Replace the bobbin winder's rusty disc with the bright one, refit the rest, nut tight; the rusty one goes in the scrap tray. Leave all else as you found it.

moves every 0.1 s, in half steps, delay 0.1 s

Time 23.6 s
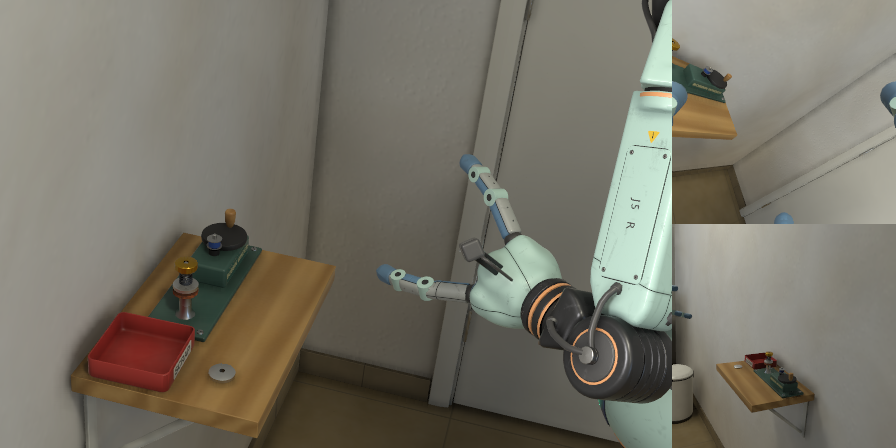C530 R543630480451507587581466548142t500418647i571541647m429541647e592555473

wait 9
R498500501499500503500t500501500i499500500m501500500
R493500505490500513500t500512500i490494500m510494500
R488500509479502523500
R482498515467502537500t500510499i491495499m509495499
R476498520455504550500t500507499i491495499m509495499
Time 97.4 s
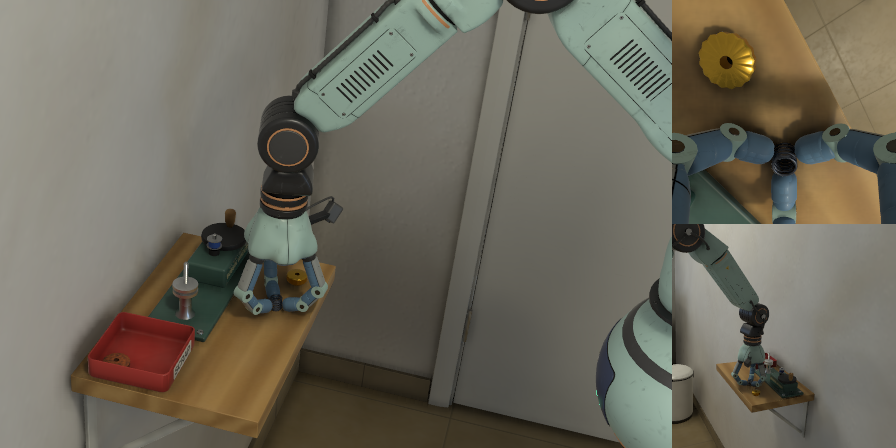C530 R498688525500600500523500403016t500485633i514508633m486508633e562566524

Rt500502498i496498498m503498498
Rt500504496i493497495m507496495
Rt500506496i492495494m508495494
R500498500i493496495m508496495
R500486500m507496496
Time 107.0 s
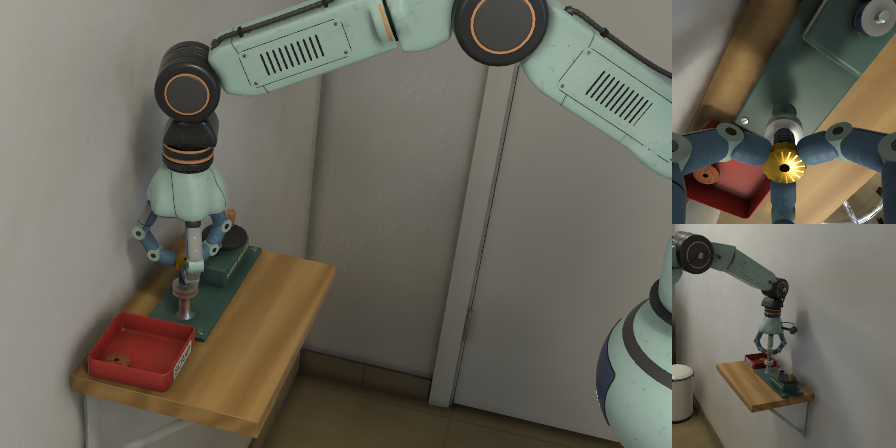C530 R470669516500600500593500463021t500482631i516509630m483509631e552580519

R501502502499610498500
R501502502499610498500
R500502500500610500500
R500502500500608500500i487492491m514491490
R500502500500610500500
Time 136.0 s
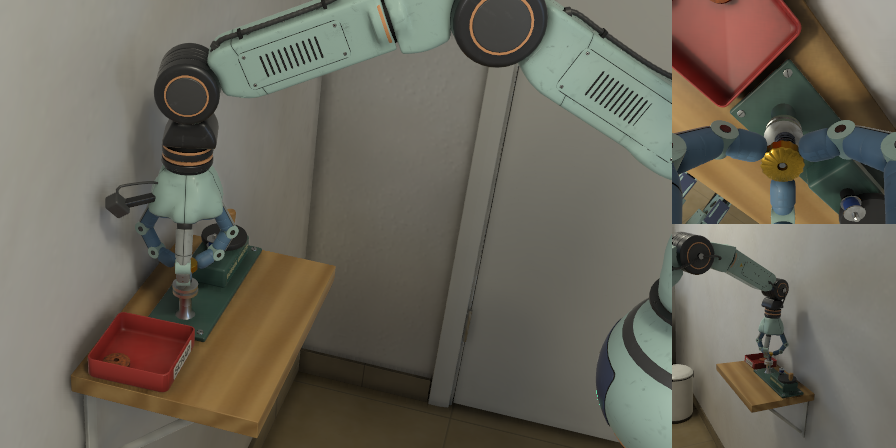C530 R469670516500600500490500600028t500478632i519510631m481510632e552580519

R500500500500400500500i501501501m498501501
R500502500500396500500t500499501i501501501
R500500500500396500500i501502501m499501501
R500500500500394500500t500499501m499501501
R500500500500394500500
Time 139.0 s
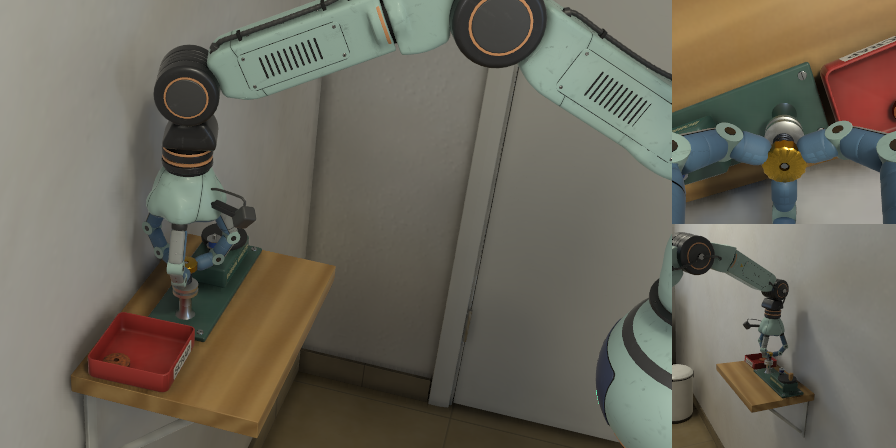C530 R470670516500600500403500477021t500482631i517509631m485509631e552580519

R500498500500606500500t500508495i485494491m512492491
R500498500500608500500
R500498500500608500500t500509494i483494489m513490489
R499498498500608500500t500511493i480494487m515488488
R499498498500602500500t500513492i478495485m516486486
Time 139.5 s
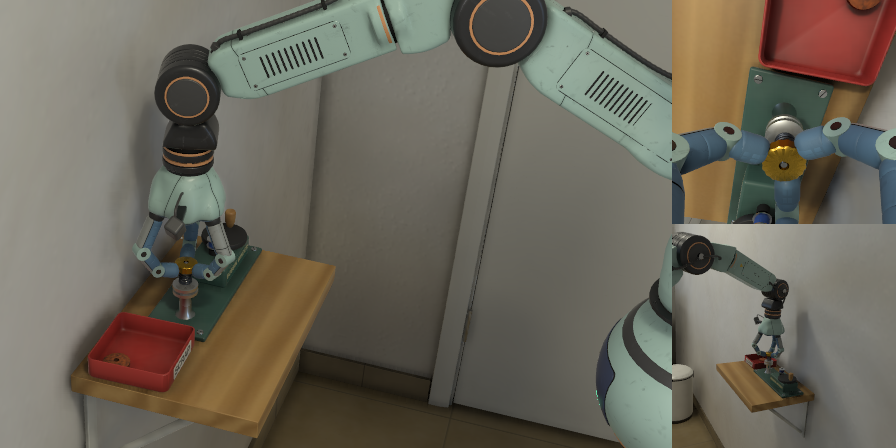C530 R470670516500600500427500568022t500481631i519506632m487511631e552580519

R497498499500566500500i477496485
Ri478499487m514482485
Rt500511493i480502489m512480486
Rt500510494i481504490m510480488
R501498502500504500500t500509495i481505491m508480489
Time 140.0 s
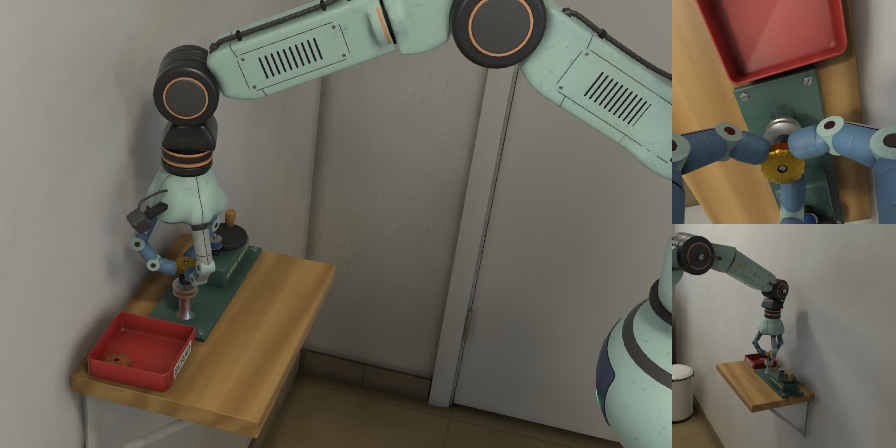C530 R469670516500600500449500586021t500481631i517502631m488514632e552580519

R501498502500518500500i481506491
R501498502500532500500i482507491m507479488
R503498501500534500500
R502498499500530500500i485501492m508480489
R499500498500518500500t500512492i485494491m512484488
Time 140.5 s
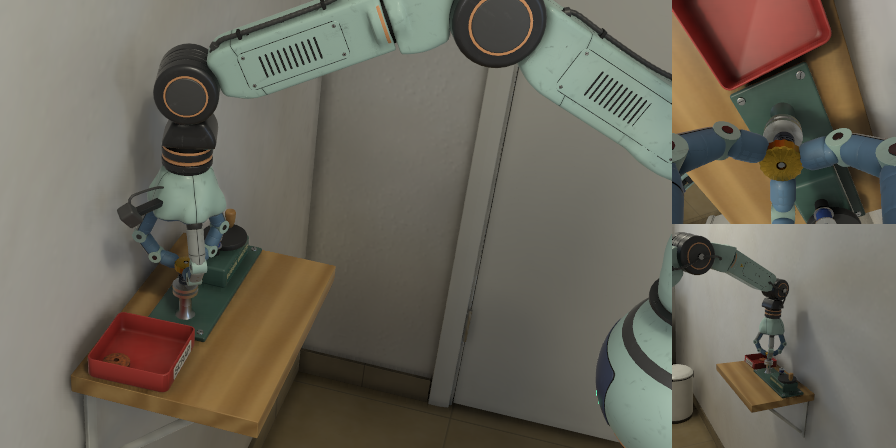C530 R470670516500600500467500594021t500480632i511514630m484507631e552580519

R499500498t500514491i488489491m514485487
Ri488488491
Rt500514490
Rt500511493i491491493m510489491
Rt500504498i496497498m504496498
Rt500499500i500501500m499500500
R499498496500500500500t500497500i502502500m497501500
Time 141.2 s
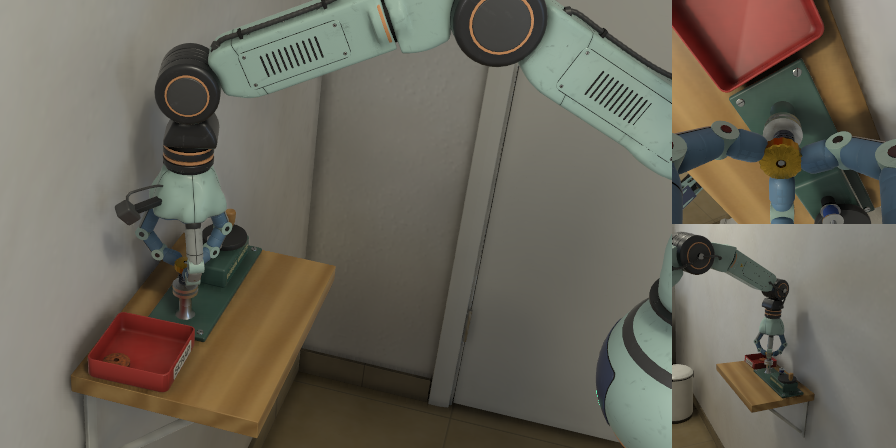C530 R470670516500600500471500596022t500478632i511514631m485508632e552580519

R499494496t500495500i504503500m496501500
R499476498t500492501i511503501m492504500
R502454499501500502500t500496500i510500501m493505500
R514436499500500511500t500493503i514502505m488508504
R530428499501500519500m492506504
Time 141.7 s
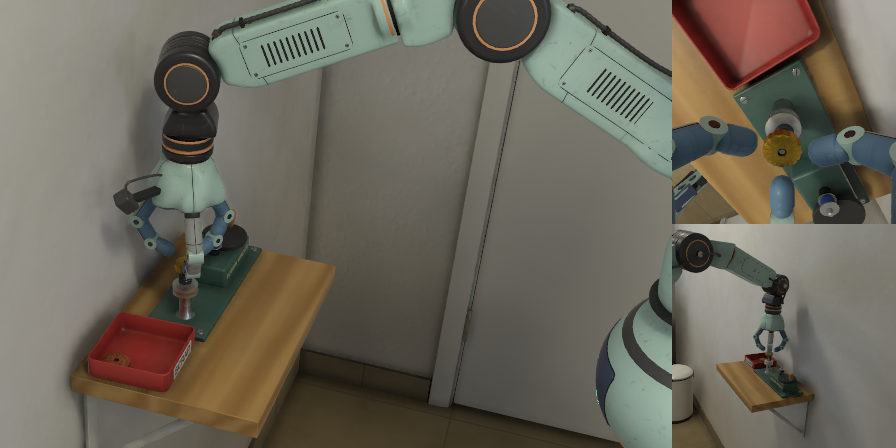C530 R470665516500600500471500596038t500471633i520517632m477512632e553578519

R552428501499500526500t500490509i517507513m485509513
R569434501499500530500t500486511i514507511m488508511
R584444501500500532500
R591456501500500532500m497502503
R589464502501500530500i501500501
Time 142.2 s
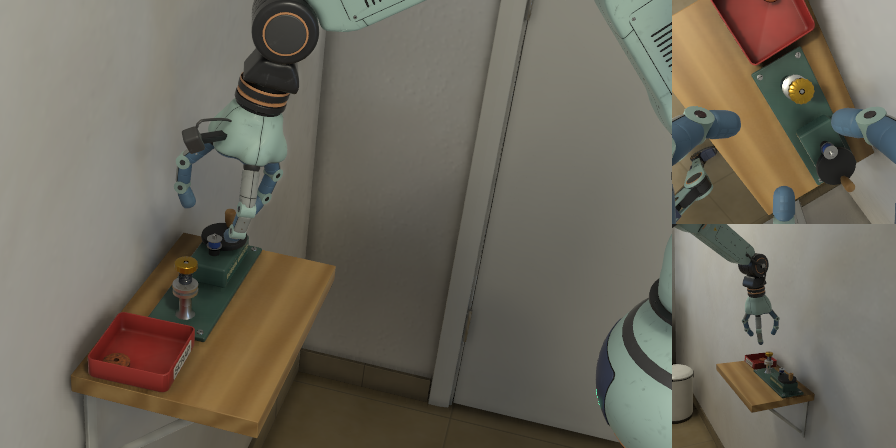C530 R486646516472596500472492596078t500455646i541524646m459524646e585546521

R580470501499500526500t500499500
R560480500499500520500t500498500
R539488502501500513500
R519494499
R506498498500500500500
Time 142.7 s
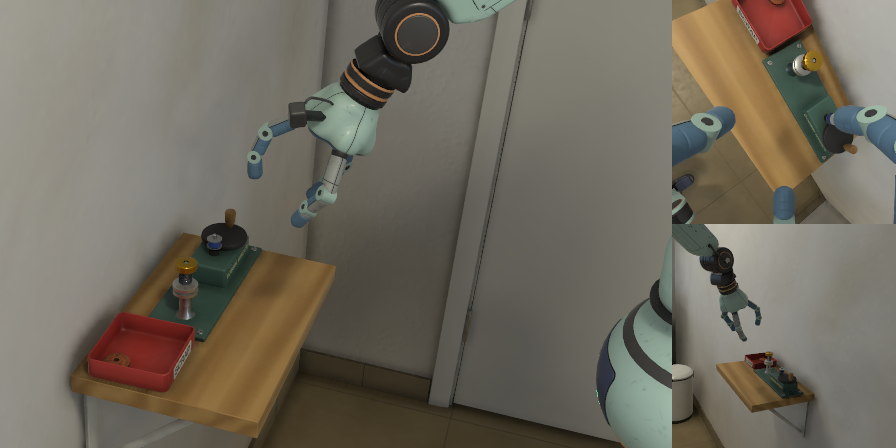C530 R502639516453588500474487596080t500452646i542524647m459524647e605538522

R500500500
hold
hold
hold
hold
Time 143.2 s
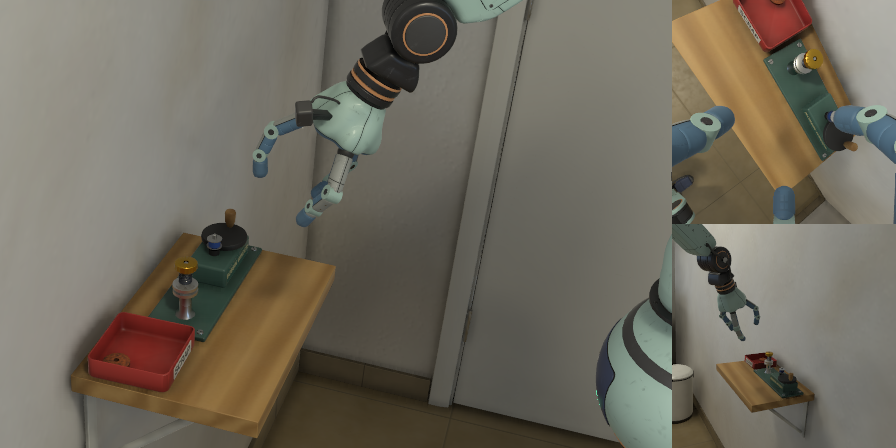C530 R502639516453588499474487596080t500452646i542524647m459524647e605538522

hold
hold
hold
hold
hold
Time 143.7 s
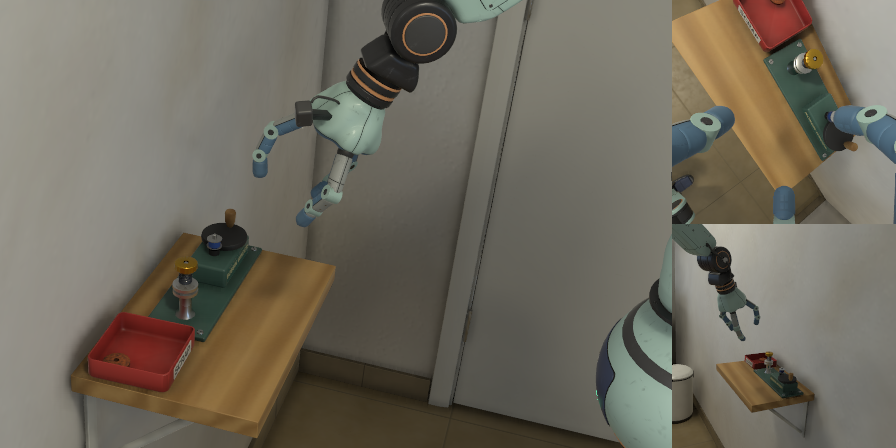C530 R502639516453588499474487596080t500452646i542524647m459524647e605538522

done
